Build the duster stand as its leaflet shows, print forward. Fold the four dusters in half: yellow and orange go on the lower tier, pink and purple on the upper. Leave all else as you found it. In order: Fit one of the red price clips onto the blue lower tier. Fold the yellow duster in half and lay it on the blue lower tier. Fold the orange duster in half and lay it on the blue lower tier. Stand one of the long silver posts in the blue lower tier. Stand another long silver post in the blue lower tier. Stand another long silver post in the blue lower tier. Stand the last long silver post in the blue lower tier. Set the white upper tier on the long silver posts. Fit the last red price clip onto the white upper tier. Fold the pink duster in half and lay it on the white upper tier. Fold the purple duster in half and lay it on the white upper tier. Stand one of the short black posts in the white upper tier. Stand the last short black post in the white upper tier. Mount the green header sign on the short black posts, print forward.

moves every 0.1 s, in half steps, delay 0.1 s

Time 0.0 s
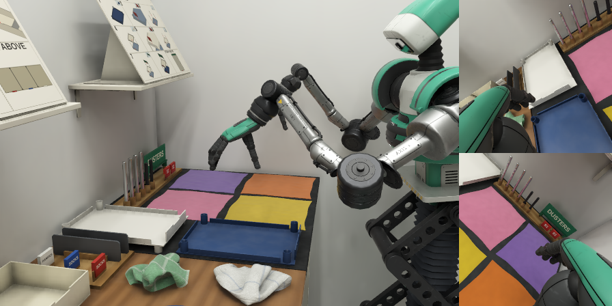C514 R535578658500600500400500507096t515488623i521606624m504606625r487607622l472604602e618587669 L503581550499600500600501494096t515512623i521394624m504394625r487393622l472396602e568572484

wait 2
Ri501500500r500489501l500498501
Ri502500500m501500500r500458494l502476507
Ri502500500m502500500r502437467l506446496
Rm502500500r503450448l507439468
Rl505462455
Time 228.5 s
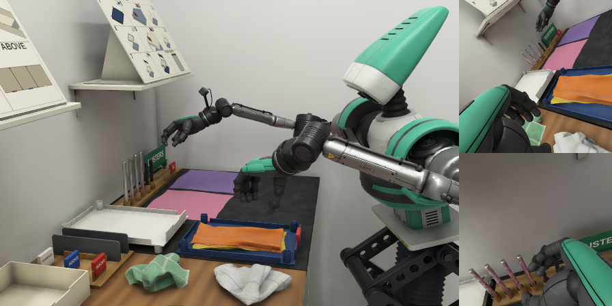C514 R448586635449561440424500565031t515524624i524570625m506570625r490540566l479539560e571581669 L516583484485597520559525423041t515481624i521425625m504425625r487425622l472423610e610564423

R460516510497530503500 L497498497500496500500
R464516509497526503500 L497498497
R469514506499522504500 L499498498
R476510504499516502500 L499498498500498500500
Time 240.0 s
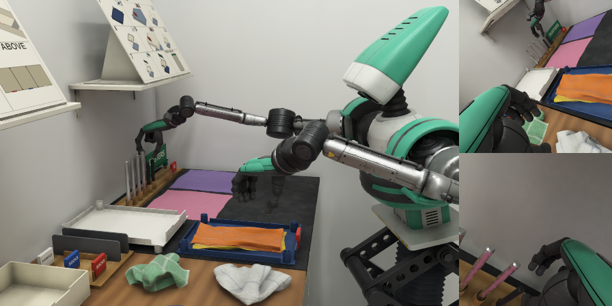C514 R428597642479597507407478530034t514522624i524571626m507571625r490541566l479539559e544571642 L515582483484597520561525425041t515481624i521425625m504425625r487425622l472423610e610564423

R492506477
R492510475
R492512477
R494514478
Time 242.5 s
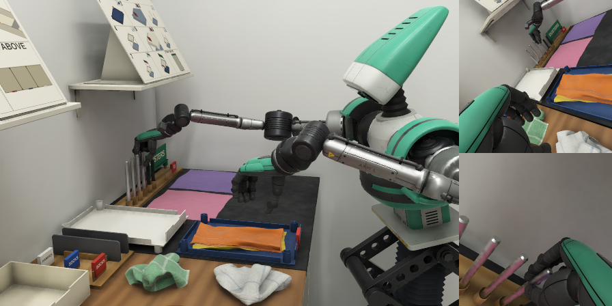C514 R425603632479597507407478530003t515536624i524552626m506556625r490541565l479540558e541572636 L515583483484597520561525425041t515481624i521425625m504425625r487425622l472423610e610564423

Rr500500497l501501498
Rt501513496l501501498
Rm499492496r500500497l500501498
hold
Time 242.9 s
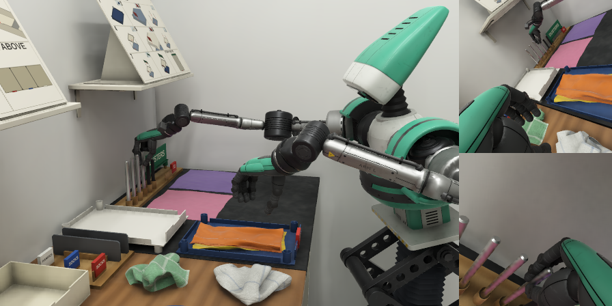C514 R425603632479597507407478530002t515537624i524551625m507556626r490541561l479540555e541572636 L515583483484597520561525425041t515481624i521425625m504425625r487425622l472423610e610564423

R500496500i499495498r500501497l500500498
R500492500
R500486500t502513495r499501498l500501498
R502478501
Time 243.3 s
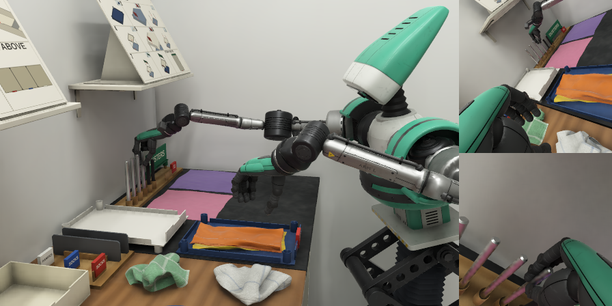C514 R425602632479597507407478530002t515537624i524551625m506556625r491541558l479541553e541572636 L515583483484597520561525425041t515481624i521425625m504425625r487425622l472423610e610564423

R502470501
R502466501t501513495i498494498m500491496r500501499l500500499
R500468500t501515494m500491495
R500474500t502517494i498492497m500490495r500501499
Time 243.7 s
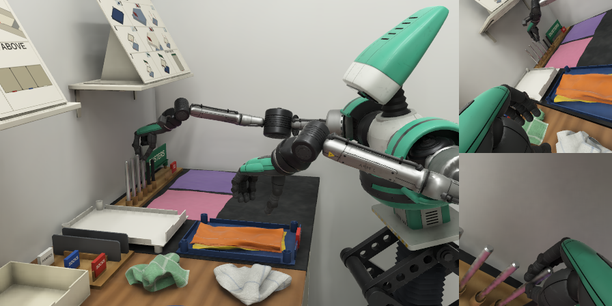C514 R425597632479597507407478529002t515537624i524552625m506556625r490542557l478542552e541570636 L515583483484597520561525425041t515481624i521425625m504425625r487425622l472423610e610564423

R500482500t502519493m499489494
R500488500i497492496
Rm499488494
hold
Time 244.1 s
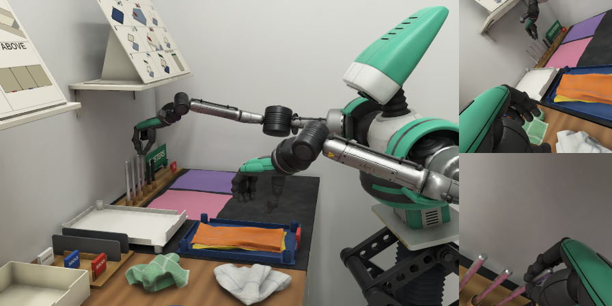C514 R425593632479597507407478530000t515538624i524550625m505556625r490543556l478542551e540568635 L515583483484597520561525425041t515481624i521425625m504425625r487425622l472423610e610564423

hold
R511498497
R522496494
R537494493
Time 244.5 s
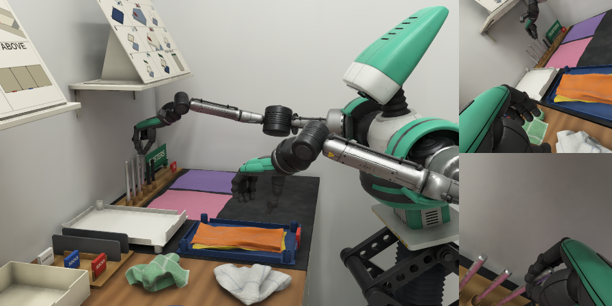C514 R425593632479597507407478529000t515538624i523550624m505556625r490543556l478542551e541568636 L515583483484597520561525425041t515481624i521425625m504425625r487425622l472423610e610564423

R548492490
R560490485
R566488478e539504556
R575490468500494500500e539504554
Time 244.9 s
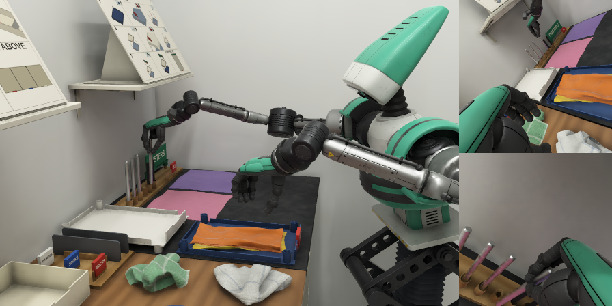C514 R434591630478597507407477529000t515538624i523550624m505556625r490543556l478542551e546571646 L515583483484597520561525425041t515481624i521425625m504425625r487425622l472423610e610564423

R580490455500488500500t501518493i499493498m501487494e540506550
R582488439499484498500
R579490428499484498500
R572490416499484498500t500518493m499488494
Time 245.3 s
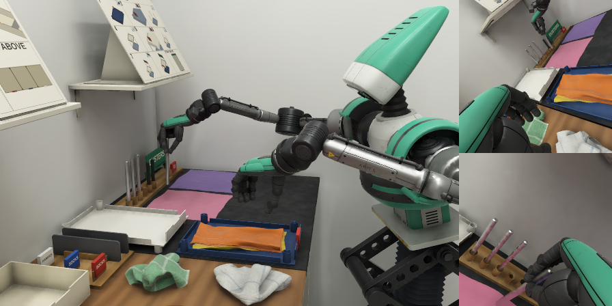C514 R450589621477597506406476523000t515538624i524550625m507557626r490543556l478542551e554572656 L515583483484597520561525425041t515481624i521425625m504425625r487425622l472423610e610564423

R566492408501484498500
R557492403501484498500
R549494401501484498500t502519493i498496498m498486493e484496483
R538494405499484498500
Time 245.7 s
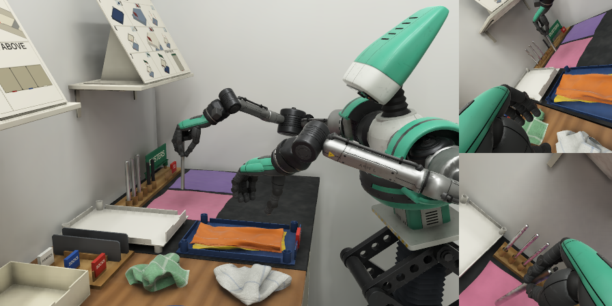C514 R464587603477597504404477512000t513538624i524548625m508557626r490543556l478542551e555573657 L515582483484597520561525425041t515481624i521425625m504425625r487425622l472423610e610564423

R529496408498486499500
R519500412500486500500
R515502413500486500500
R510502409500486500500
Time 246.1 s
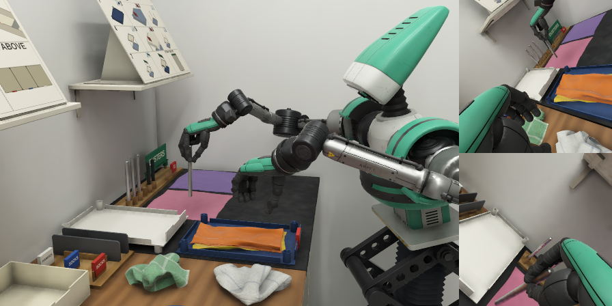C514 R470587584477597501403477503000t513538624i524549625m507557626r490543556l478542551e550573651 L515583483484597520561525425041t515481624i521425625m504425625r487425622l472423610e610564423

R509504405498488499500e466496448
R505506402500488500500t504519492e466494441
R503508402500488500500e467496437
R500510399500486500500e469500432
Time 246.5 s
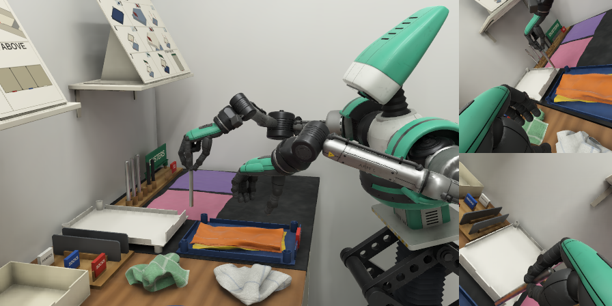C514 R472588564477597499403477494000t513538624i524549625m507557626r490543556l478542551e543573640 L515583483484597520561525425041t515481624i521425625m504425625r487425622l472423610e610564423

R496512398500486500500e472500426
R492510405499488502500e478498428
R490510414498490501500
R490508429498492499500
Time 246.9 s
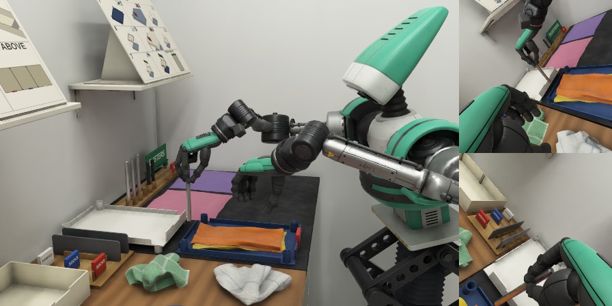C514 R472590543478597497404478485000t514538624i524549625m507557626r490543556l478542551e537573625 L515582483484597520561525425041t515481624i521425625m504425625r487425622l472423610e610564423

R491508442500494500500t504518493i499496499m498485492
R491506456499496502500
R494504467499496502500m498483491
R496502482
